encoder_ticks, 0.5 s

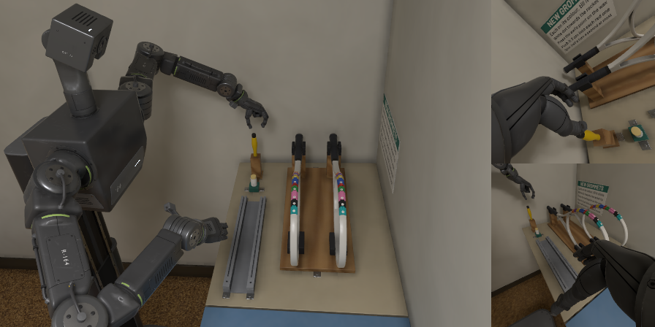R joints 52 54 -78 133 -112 43 -136, 316 -20 288, -44 41 -80, 74 67 -6, 81, tips 13 -10 103, 18 89 104, 3 90 105, -11 90 102, -24 88 86. L joints 75 111 -102 101 76 -28 23, 333 610 270, 0 -1 -100, -92 -39 1, 35, tips 13 -16 105, 20 -63 105, 5 -64 105, -8 -34 56, -18 -33 50. Torso joints 891. Base. Camera 683 -836 1097, -23 80 -56, 97 22 -8
2637,2668,1161,3562,771,2537,504,81,13,-10,103,18,89,104,3,90,105,-11,90,102,-24,88,86,2903,3314,889,3198,2917,1726,2305,35,13,-16,105,20,-63,105,5,-64,105,-8,-34,56,-18,-33,50,891,0,0,2048

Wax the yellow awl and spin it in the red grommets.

2637,2669,1161,3563,773,2537,504,81,13,-10,103,18,89,104,3,90,105,-11,90,102,-24,88,86,2911,3279,780,3077,3028,1839,2188,36,13,-15,105,20,-63,105,5,-63,105,-8,-34,56,-18,-33,51,890,0,0,2048
